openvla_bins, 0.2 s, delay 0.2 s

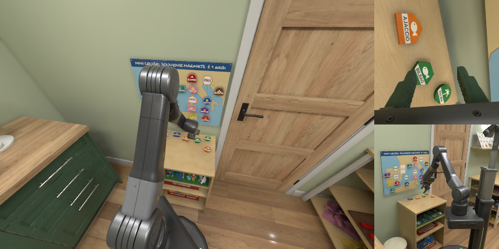R 51 67 926, 12 25 96, 29 -94 21, 57. Base. Head -40 40. Camera 742, 0 -77 -64

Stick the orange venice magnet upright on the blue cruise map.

148 145 124 100 128 136 131 128 128 128 128 128
